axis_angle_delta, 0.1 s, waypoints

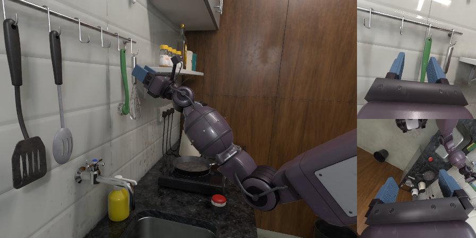R 315 39 876, 0 0 -100, 0 100 0, 94. L 714 532 582, 66 57 49, 66 -75 0, 52. Camera 17 784 568, 85 -49 -20, -49 -87 4

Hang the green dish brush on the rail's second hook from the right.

right position: 0.1 0.0 0.0; rotation: 0.70 0.50 -0.50 0.1
left position: -1.9 -0.1 -0.3; rotation: 0.54 0.83 0.13 0.4
